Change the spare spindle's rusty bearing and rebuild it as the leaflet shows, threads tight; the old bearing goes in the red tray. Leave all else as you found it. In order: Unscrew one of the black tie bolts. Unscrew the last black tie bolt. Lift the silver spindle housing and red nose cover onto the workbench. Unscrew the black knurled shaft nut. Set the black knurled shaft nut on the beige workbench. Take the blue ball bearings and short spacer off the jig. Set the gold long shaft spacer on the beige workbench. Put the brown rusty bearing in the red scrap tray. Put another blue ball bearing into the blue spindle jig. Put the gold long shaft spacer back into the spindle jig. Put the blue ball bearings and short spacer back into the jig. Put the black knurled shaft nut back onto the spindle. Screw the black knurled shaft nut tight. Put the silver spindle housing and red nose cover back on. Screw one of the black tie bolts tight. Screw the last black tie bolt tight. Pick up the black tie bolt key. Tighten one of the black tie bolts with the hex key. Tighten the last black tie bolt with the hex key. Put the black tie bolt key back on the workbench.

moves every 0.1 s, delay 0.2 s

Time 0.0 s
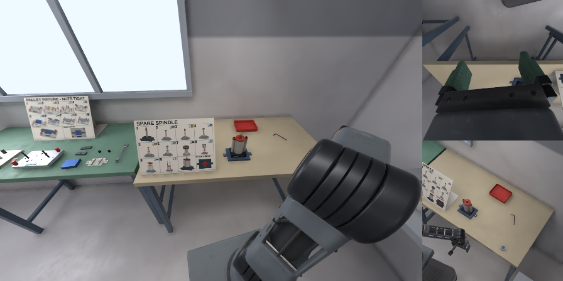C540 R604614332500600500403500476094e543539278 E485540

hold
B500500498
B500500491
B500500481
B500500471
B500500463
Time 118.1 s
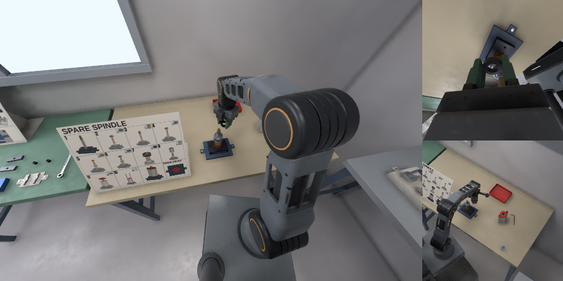C554 R518623367500600500567500426034e537540291 E505554

R516529526501553499500
R515527524501550499500
R513526522501546500500
R510526517500535500500
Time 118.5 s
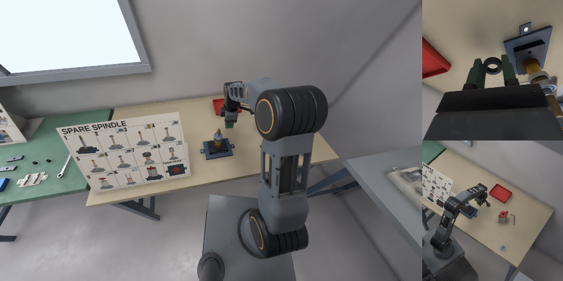C554 R525636378500600500493500400034e538547304 E505554

R508525511500525500500
R504519506501514500500
R501514502
R500512500500501500500
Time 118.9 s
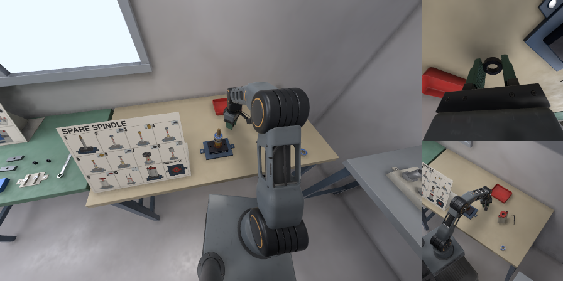C554 R530647385500600499442500419034e539554313 E505554

R500512500
R500511500
R500510500
R500506500
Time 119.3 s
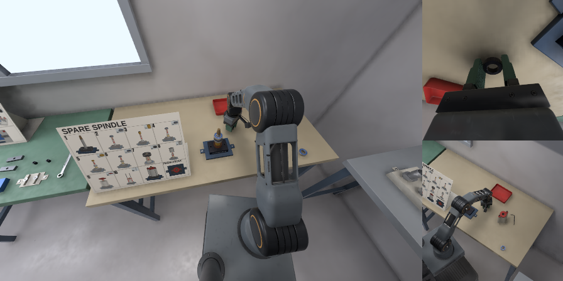C554 R530653386500600500438500422034e538557316 E505554

hold
hold
R500500500500500500514
hold
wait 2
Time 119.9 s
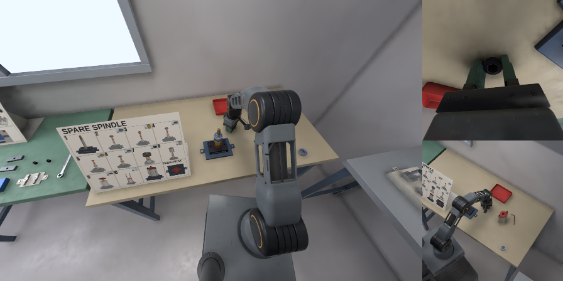C554 R530656386500600500438500422034e538558317 E505554

hold
hold
hold
hold
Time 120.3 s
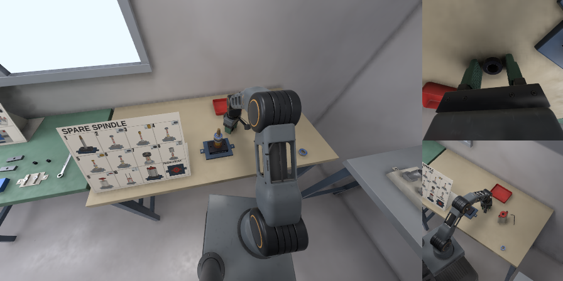C554 R530656386500600500438500422048e538558317 E505554

R500488500
R500474499500501500500
R498462497500506502500
R496458494499513506503
R492461489498525511500
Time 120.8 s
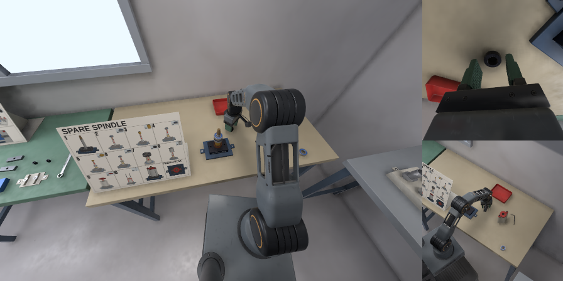C554 R530649386500600500437500422048e539556315 E505554

R489467484496535514500
R487472482494540516500
R486476481493542518500
R486478480490542518500
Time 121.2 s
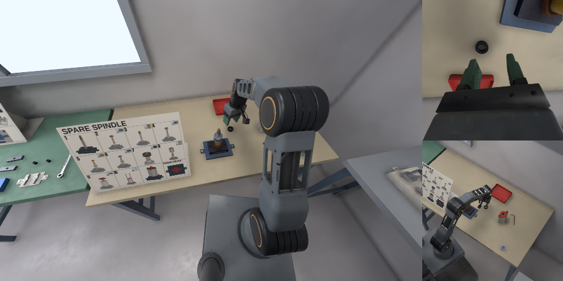C554 R526633381483599500412485454051e541548306 E505554

R486478480486541518504
R486479481483539519500
R487478481481538519500
R487478480479537519500
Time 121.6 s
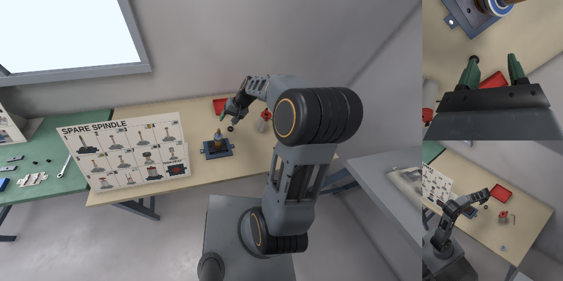C554 R520623372458591503410458516055e544541296 E505554

R486478481476535519503
R487477481473533520500
R487478481472530519500
R487480480469529519500
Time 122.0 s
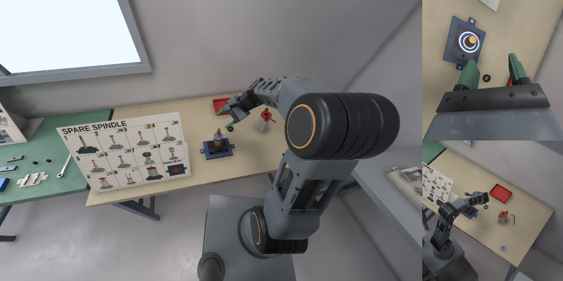C554 R514613364436577504448453571058e545538287 E505554

R487484481468526519500
R490495484472522517500
R492507487478517513503
R495522493487510507500
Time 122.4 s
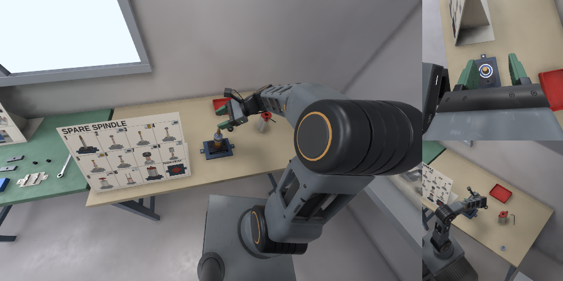C554 R509606356418557504494484599058e546536280 E505554

R498532498
R500532500499500501500
R501528499
R501516499
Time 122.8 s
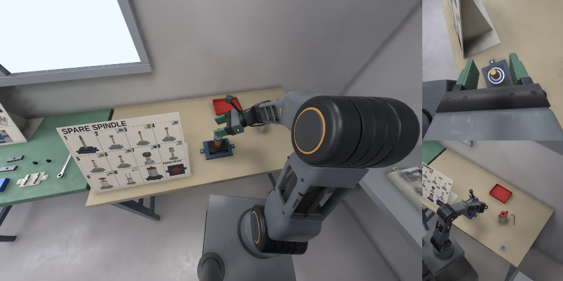C554 R507616353414550506507500600061e547537283 E505554

hold
R500500500
hold
hold
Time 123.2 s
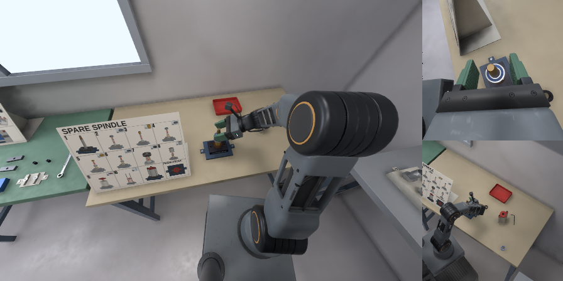C554 R507621353414550506507501600061e547538289 E505554

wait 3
R500510500501500500496
R501519500501500500495
R501522500
R501519500
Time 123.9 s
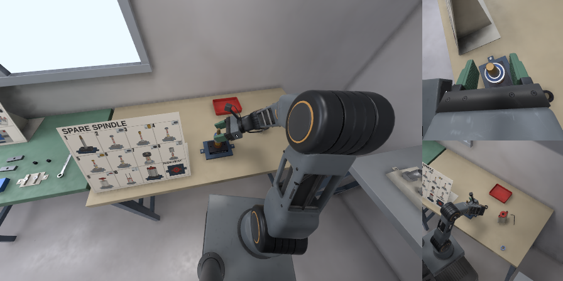C554 R507624353414550506507500600061e547539290 E505554

R500511500
R500504500
hold
R500500500500500500476
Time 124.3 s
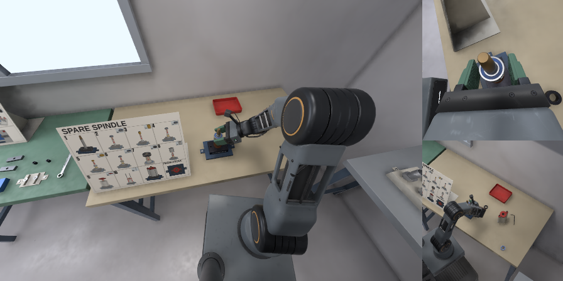C554 R507631353414550506507500600056e547541295 E505554

hold
hold
hold
hold
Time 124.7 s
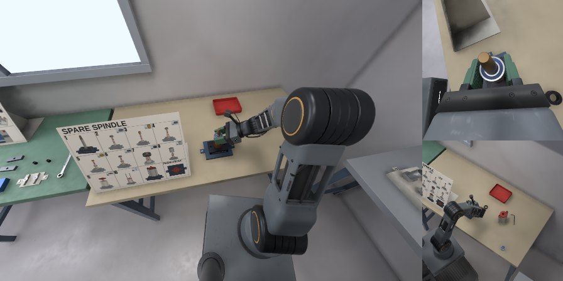C554 R507631353414550506507500600042e547541295 E505554

hold
R500487500
R500473500
R500462500
R500459501
R501462501
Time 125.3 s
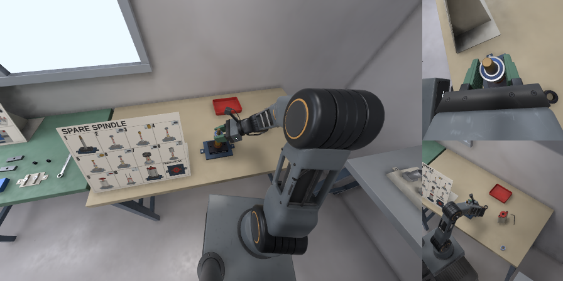C554 R507625353414550507507500600041e547539291 E505554

R504470501499501500500
R512485504500503500500
R520499506500504500500
R527515507500506500500
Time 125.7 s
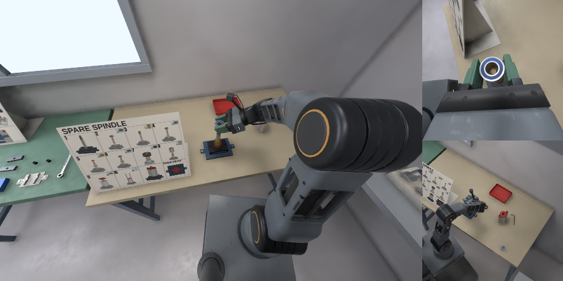C554 R508610353414550507508500600041e547536281 E505554

R530527509500507500500
R536536510500508500500
R540539512500509500500
R541540512500510500500
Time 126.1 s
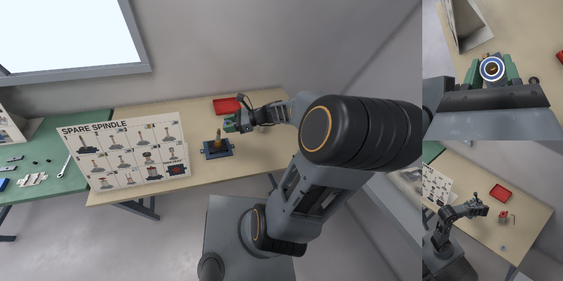C554 R519615356415550514516500599041e550537284 E505554

R539539511500509499500
R533534509500508499500
R526529507500506500500
R518526505500504500500
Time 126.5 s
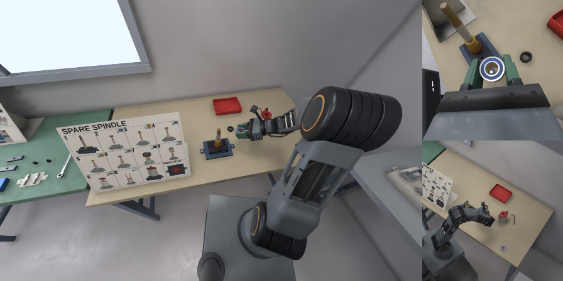C554 R536632361417550525529500596041e558543296 E505554

R512524504500503500500
R506519502
R502514501
R501511500
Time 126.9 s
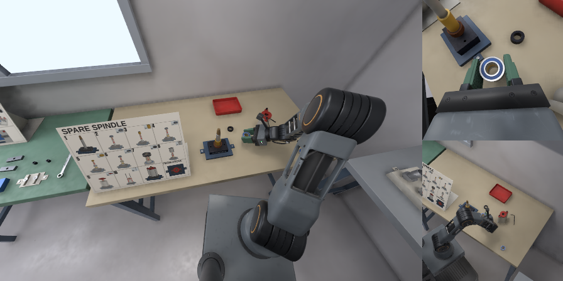C554 R544643363419550531535500594041e565549304 E505554

R500510500
R500510500
R500510500
hold
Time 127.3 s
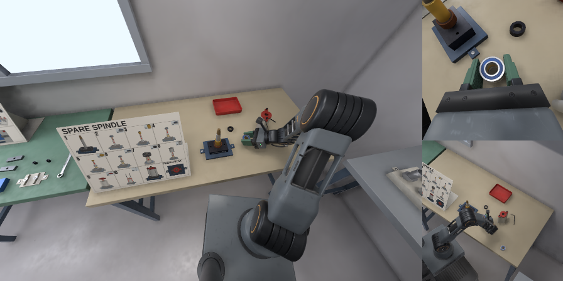C554 R545649364419550531536500593041e567552307 E505554

hold
hold
R500501500500500500515
hold
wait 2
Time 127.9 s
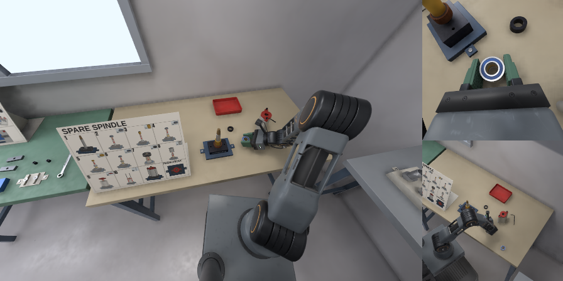C554 R545652364419550531536500593041e567554309 E505554

hold
hold
hold
hold
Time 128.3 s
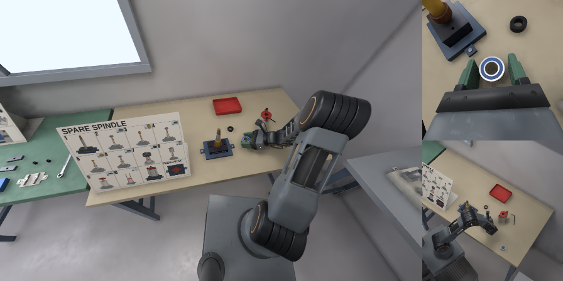C554 R545652364419550531536500593056e567554309 E505554

R500488500
R499476499
R497466499
R494461499500499500497
R488460497500496500500
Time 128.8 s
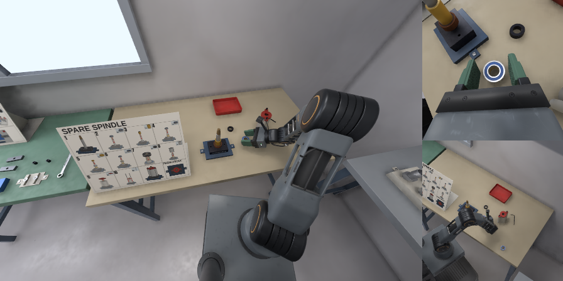C554 R545645364419550531536500593056e566551306 E505554

R481463493500494500500
R474463492500493500500
R470463492500492500496
R467467491500491500500
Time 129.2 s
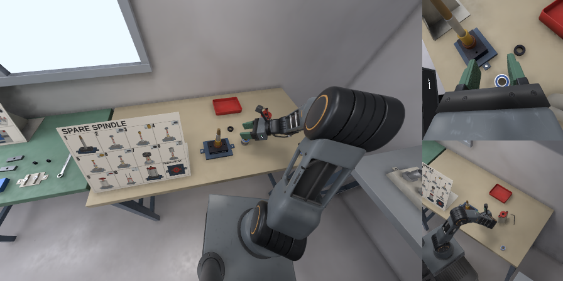C554 R538629362418551526530500595053e559543295 E505554

R465471490500491500500
R463477489500491501500
R463484489500492501496
R466495491500494501500
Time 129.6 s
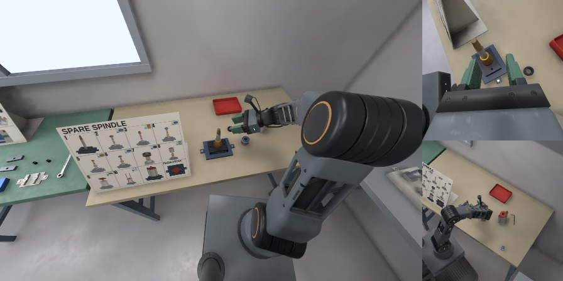C554 R524615358415551516518500598049e552538286 E505554

R471506492500495500500
R479518494500496500500
R487526496500497501500
R494532498
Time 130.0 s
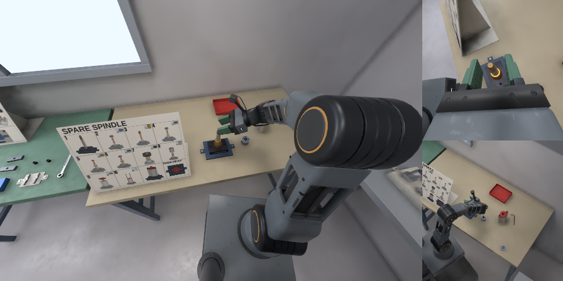C554 R510614354414551508509500600045e547536283 E505554

R498535499
R501534500
R501531500
R501525500
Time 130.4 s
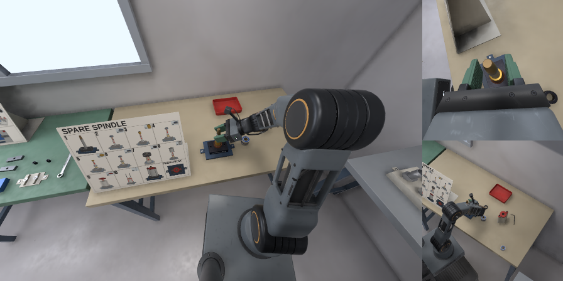C554 R507628353413550506507500600045e547540292 E505554

R500517500
R500509500
hold
hold
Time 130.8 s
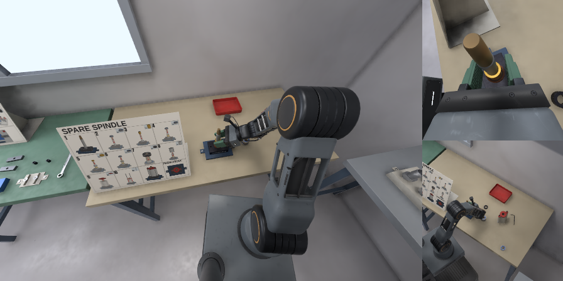C554 R507638353413550506507500600045e548544300 E505554

R500499500500500500475
hold
hold
hold
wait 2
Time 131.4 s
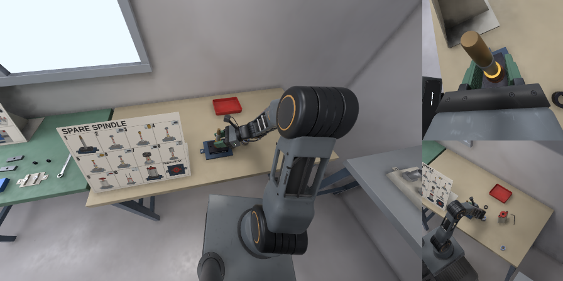C554 R507638353413550506507500600045e548544301 E505554

hold
hold
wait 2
R500487500
R500472500
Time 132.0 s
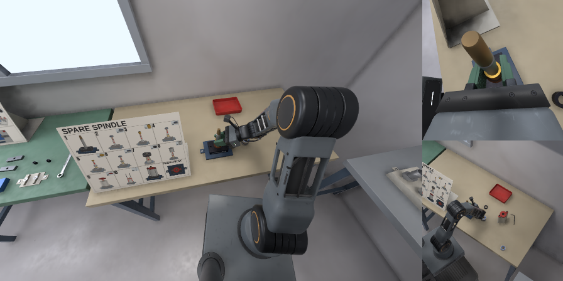C554 R507638353413550506507500600029e548544301 E505554

R500461501
R500458501
R500457501
R501458500
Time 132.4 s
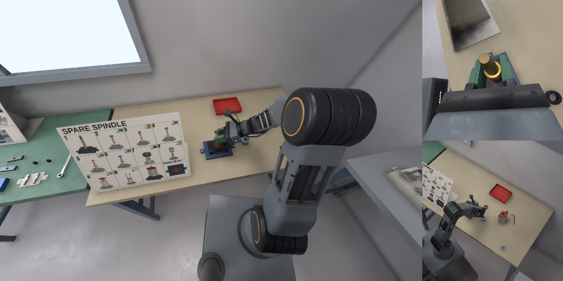C554 R507628353414550506507500600029e547540293 E505554

R504464500
R507472498500501500500
R514489495500502500500
R522506493500503500500
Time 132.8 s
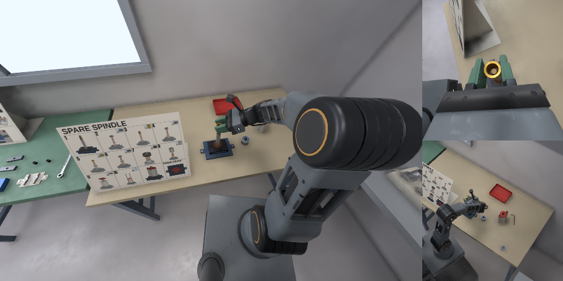C554 R508612353414550506507500600029e547536281 E505554

R530521491500503500500
R534530489500504500500
R538536487500505500500
R542539486500505500500
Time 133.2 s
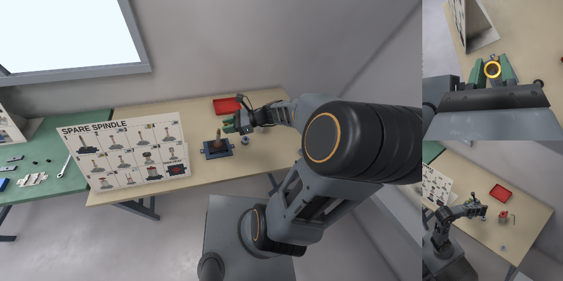C554 R517612350414550510511500599029e549535279 E505554

R543539487500505500500
R540537487500505499500
R534533488499504499500
R526527492
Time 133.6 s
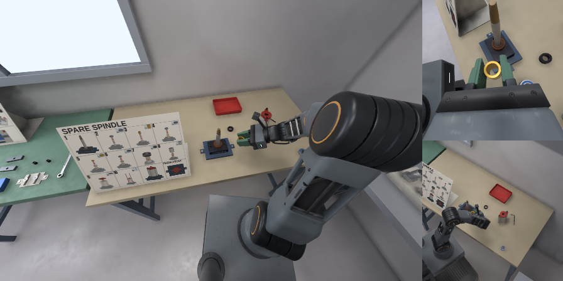C554 R534627344415549517519499598029e556538286 E505554

R518525495500502499500
R513524496
R507520497500501500500
R503515500
